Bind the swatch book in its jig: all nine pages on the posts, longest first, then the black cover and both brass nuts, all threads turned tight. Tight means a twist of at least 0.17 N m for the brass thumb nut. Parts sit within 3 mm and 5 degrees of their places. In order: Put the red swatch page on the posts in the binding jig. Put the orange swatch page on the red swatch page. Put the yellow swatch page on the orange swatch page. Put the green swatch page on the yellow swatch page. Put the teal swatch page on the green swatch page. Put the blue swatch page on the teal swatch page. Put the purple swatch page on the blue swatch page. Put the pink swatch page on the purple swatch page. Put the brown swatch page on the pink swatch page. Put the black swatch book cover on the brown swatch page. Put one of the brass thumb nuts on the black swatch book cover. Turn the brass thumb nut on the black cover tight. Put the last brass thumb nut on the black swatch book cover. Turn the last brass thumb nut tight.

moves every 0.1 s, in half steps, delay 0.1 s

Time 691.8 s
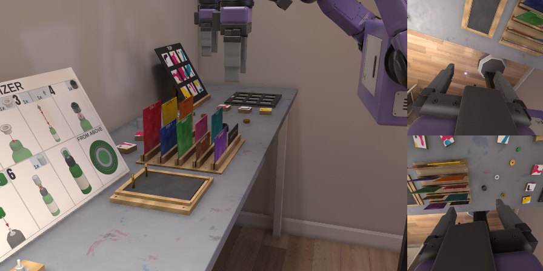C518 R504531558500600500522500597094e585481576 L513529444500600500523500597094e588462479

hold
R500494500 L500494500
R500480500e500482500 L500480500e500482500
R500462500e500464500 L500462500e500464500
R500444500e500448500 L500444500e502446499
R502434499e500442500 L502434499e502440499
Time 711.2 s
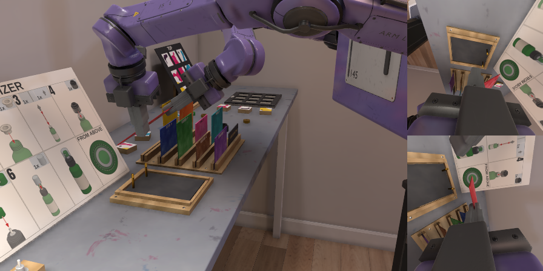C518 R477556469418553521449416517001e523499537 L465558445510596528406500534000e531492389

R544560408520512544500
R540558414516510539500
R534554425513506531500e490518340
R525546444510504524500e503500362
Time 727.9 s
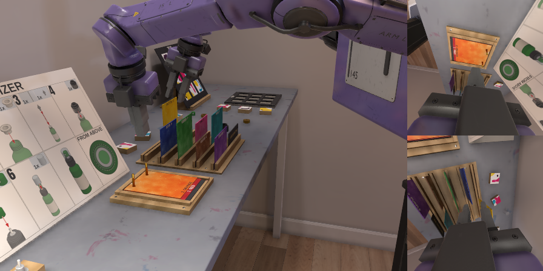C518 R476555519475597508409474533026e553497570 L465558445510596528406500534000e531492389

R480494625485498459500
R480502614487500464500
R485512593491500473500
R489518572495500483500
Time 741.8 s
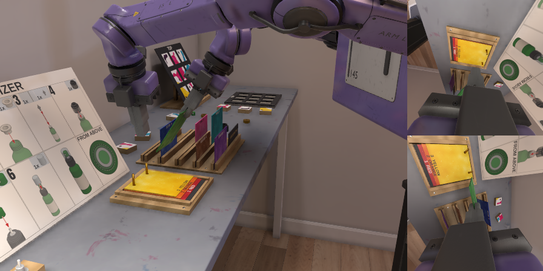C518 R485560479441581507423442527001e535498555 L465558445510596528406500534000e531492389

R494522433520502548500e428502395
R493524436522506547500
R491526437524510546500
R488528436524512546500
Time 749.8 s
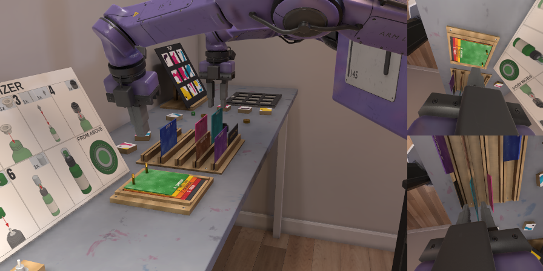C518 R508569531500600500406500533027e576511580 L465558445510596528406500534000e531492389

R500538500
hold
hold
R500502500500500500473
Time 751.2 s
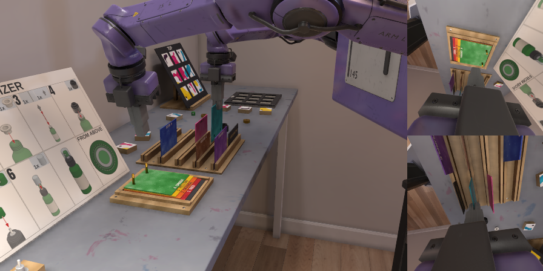C518 R508563529496600503406495533001e576511580 L465558445510596528406500534000e531492389

R488408440534504529500
R480434426539506531500e404438466
R473458418539506531500
R470480413537508532500
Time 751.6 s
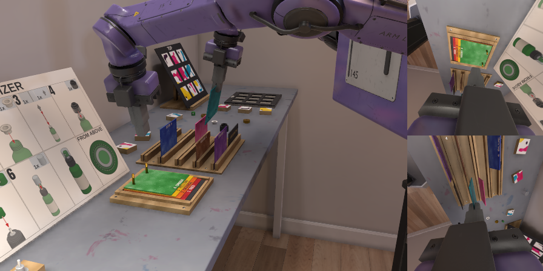C518 R506551519480595523409473532001e564502576 L465558445510596528406500534000e531492389

R469492411535508533500
R471504408532510536500
R469512405529508540500
R466522402525504544500e391448372
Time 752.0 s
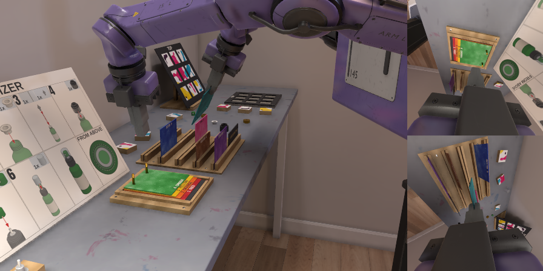C518 R501551505465584542418451529001e544490562 L465558445510596528406500534000e531492389

R463528401517500547500e403466365
R462534399511496547500e414486367
R460536399505490550500e427498372
R459540400501486549500e438512381
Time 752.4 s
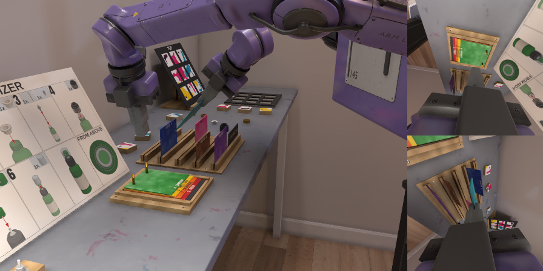C518 R495555490445568548433429523001e529486540 L465558445510596528406500534000e531492389

R457542401498480548500e448524385
R455544402498478546500e455536391
R452546401499476546500e461546391
R447550399501476543500e467556390
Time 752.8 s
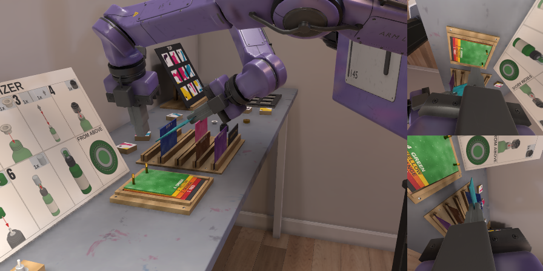C518 R488562474424551542452414517001e521490522 L465558445510596528406500534000e531492389

R447550399502478540500e475562393
R449546409503482533500e483562407
R458540424504486526500
R466532445503492518500
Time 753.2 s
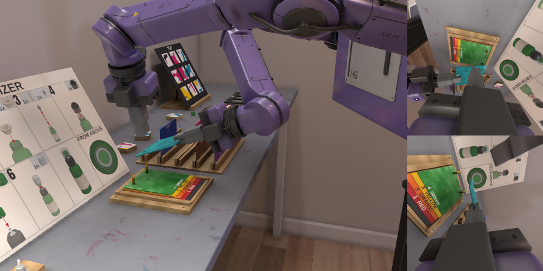C518 R480570459412534534468406512001e518499506 L464558445510596528406500534000e531492389

R476528462503496512500
R484524476
R491522489
R495518493
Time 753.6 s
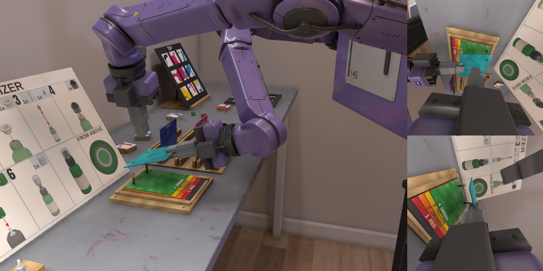C518 R476574454410529533473404510001e518504499 L465558445510596528406500534000e531492389

R497516499
R498514501
R501512502500498500500
hold
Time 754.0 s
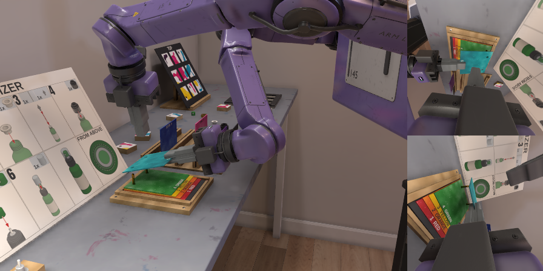C518 R476576454410529533473404510001e518506499 L465558445510596528406500534000e531492389

hold
hold
R500500500
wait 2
R500502500
R500506500
R500510500e499514503
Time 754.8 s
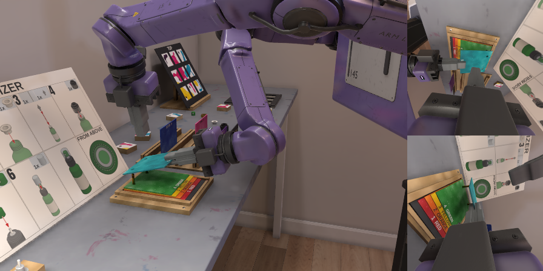C518 R476577454410529532473404510001e518506499 L465558445510596528406500534000e531492389

R500514500e499518498
R501514502
R501514502
R502514499
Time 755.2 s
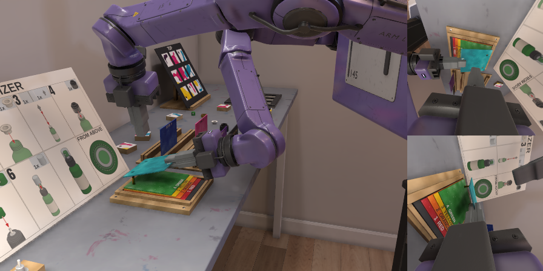C518 R476579454410529532473404510001e518508499 L464558445510596528406500534000e531492389

R502516499
R502516499
R500516500
R500512500
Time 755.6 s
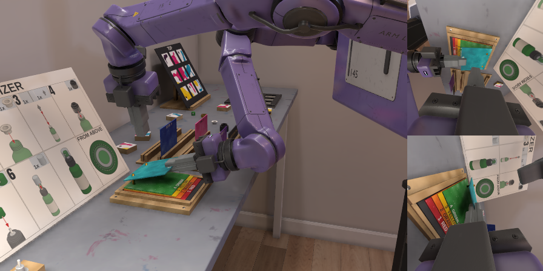C518 R476581454410528532473404510001e518510498 L465558445510596528406500534000e531492389

hold
hold
hold
hold
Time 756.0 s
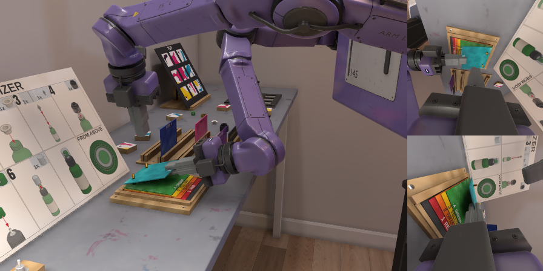C518 R476583454410529532473404510001e518510497 L465558445510596528406500534000e531492389

R500500500500500500510
hold
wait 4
R521492493
R539484490499500498504
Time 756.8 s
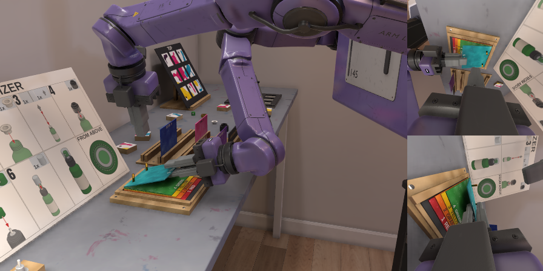C518 R476583454410529532473404510011e518510497 L465558445510596528406500534000e531492389

R542468507496500486500e498472522
R530456531492502475505e495454571
R509454557487502462500
R493458572484502457504
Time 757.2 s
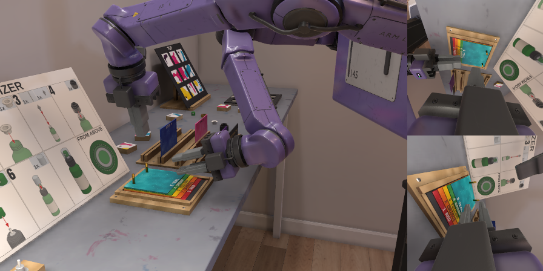C518 R482578455412536531466407512020e517504505 L465558444510595528406500534000e531492389

R486466575483500453500
R485470573482500451500e527464643
R485472569482498451500e536476639
R486474566482498451500e543486629
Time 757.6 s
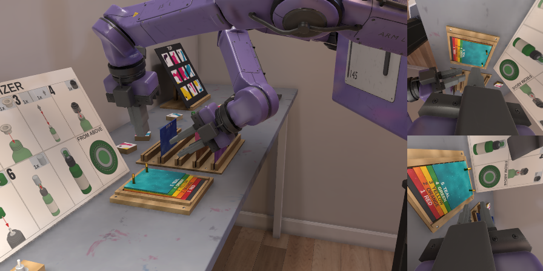C518 R480573467425560527443420520024e520497527 L465558445510596528406500534000e531492389

R486476566483498453500e547494619
R488478566483500453500
R488478566483500453500
R488480566484500450500
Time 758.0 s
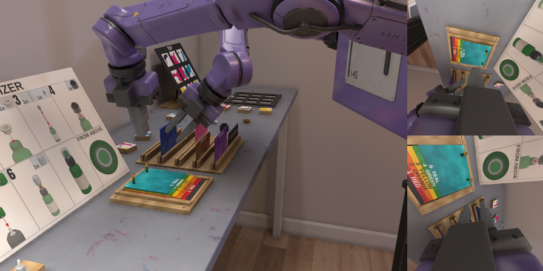C518 R478569477443580520425440527024e528496545 L465558445510596528406500534000e531492389

R489480567482500451500
R488480570482500451500
R488480574482500451500e534512546
R488482576485500452500e529512538
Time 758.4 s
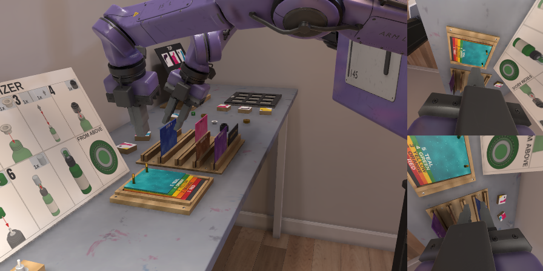C518 R476566488467593512412465531024e535497554 L465558445510596528406500534000e531492389

R487486579485498454500e520514526
R489490578485498459500e515512520
R489496572488500466500e510510513
R491504562491500473500e509510511
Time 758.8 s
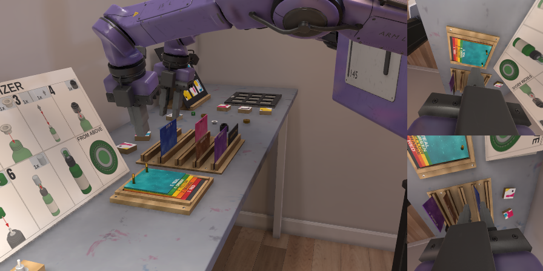C518 R474564500491599504406490533024e538499559 L465558445510596528406500534000e531492389

R493516542
R498524522
R499522507
hold
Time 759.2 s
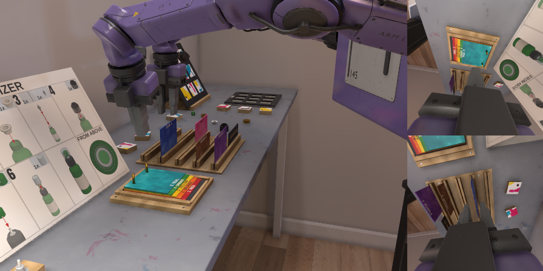C518 R473566507500600501406500533024e538500559 L465558445510596528406500534000e531492389

R500504500
hold
hold
R500518500
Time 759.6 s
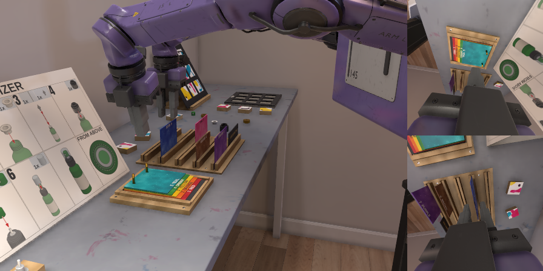C518 R473567507500600501406500533024e538501559 L465558445510596528406500534000e531492389

R500536500
R500552500
R500554500
R500540500
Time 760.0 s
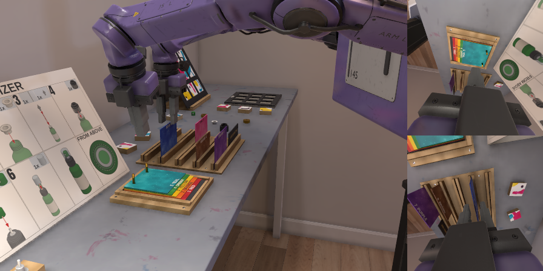C518 R473574507500600501406500533024e537503559 L465558445510596528406500534000e531492389

hold
hold
R500502500500500500476
R500500500
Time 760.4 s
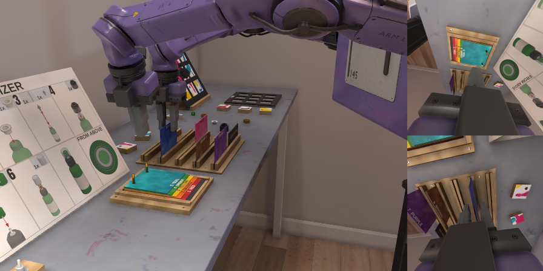C518 R473576507500600501406500533006e537503559 L465558445510596528406500534000e531492389

hold
hold
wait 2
R500476500501500502500
R497450497500500506500e510490509
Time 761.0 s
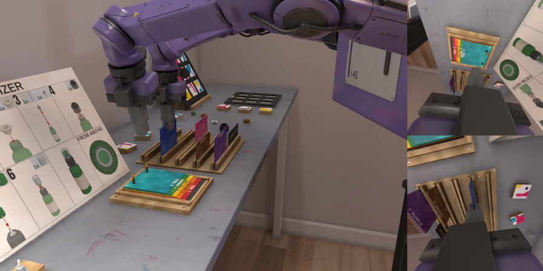C518 R473576507500600501406500533001e537503558 L465558445510596528406500534000e531492389

R491432484501500519500
R485430469503500533500
R477442451504498546500
R477460438504498550500
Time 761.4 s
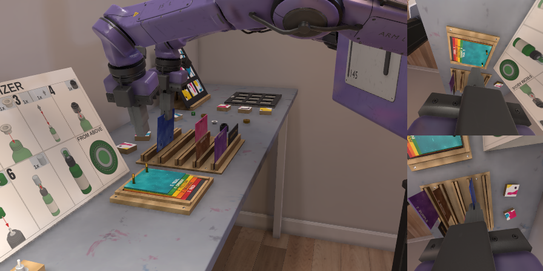C518 R471566504487599502407487533001e539501560 L465558445510596528406500534000e531492389

R478476431502496551500
R482488430503496553500
R486496430504494552500e486508486
R491502430509494553500
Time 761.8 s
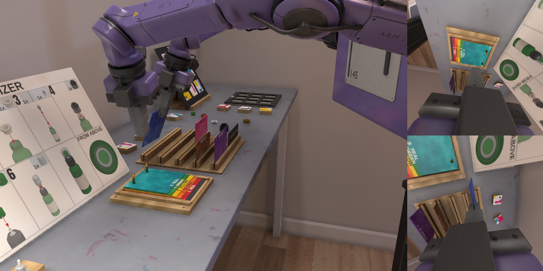C518 R468563493459591504414460531001e538499559 L465558445510596528406500534000e531492389

R497506430511496552500
R501510428514498550500
R507512428516500550500
R511514426520504548500
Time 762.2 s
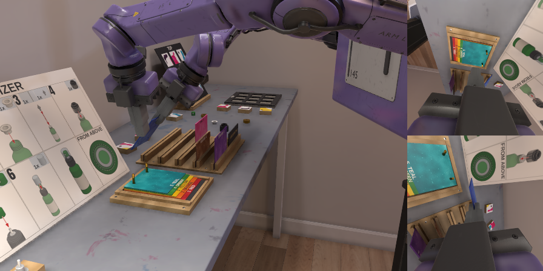C518 R468565482436576509427436526001e532500553 L465558445510596528406500534000e531492389

R515516427524506546500e437514401
R519518425524510546500e436522382
R522520422525512546500e439532369
R523522419523514545500e448540353
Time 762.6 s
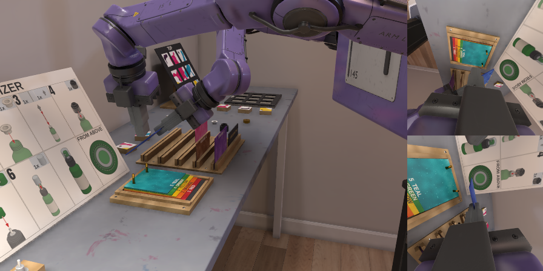C518 R470568471420556521447417519001e522503536 L465558445510596528406500534000e531492389

R521522420521512541500e461550358
R520524422518510538500
R516522435513506531500
R512522450509504522500
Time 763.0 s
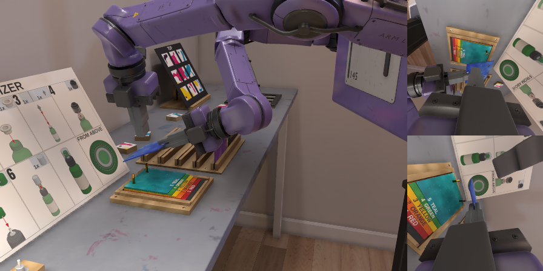C518 R473571458412535531467406512001e517511514 L465558445510596528406500534000e531492389

R507522469506502515500
R504522483
R501520493
R499516498
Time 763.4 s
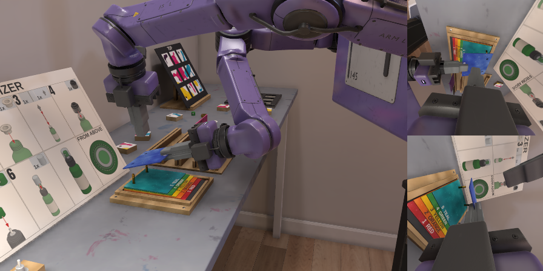C518 R474575454410529533473404510001e517515507 L465558445510596528406500534000e531492389

R500514500
R500514500
hold
hold
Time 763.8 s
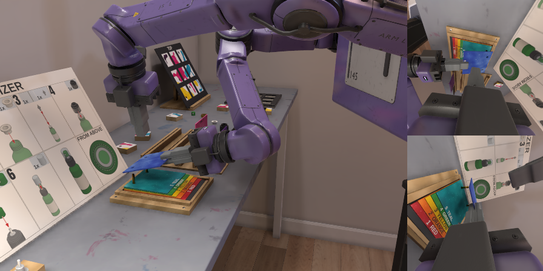C518 R474577454410529533473404510001e517516506 L465558445510596528406500534000e531492389

hold
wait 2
R503504501
R502508499e501508502
R502512499e502516504
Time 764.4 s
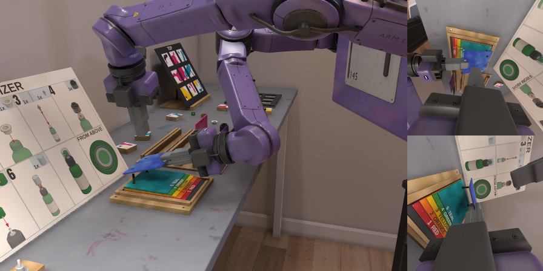C518 R474577454410529533473404510001e517516506 L465558445510596528406500534000e531492389

R500514500e502516499
R500514500
R500516500
R500514500
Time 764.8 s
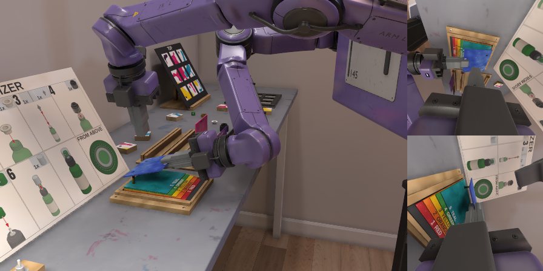C518 R474580454410529533473404510001e517518506 L465558445510596528406500534000e531492389

R500514500
R500514500
R500514500
hold
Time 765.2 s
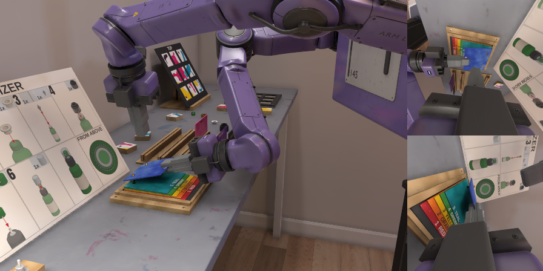C518 R474582454410529533473404510001e517519505 L465558445510596528406500534000e531492389

hold
hold
hold
R502500499500500500510
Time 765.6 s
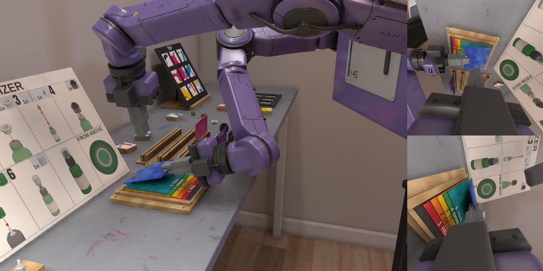C518 R474583454410529533473404510001e517519505 L465558445510596528406500534000e531492389

hold
hold
hold
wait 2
R521492493
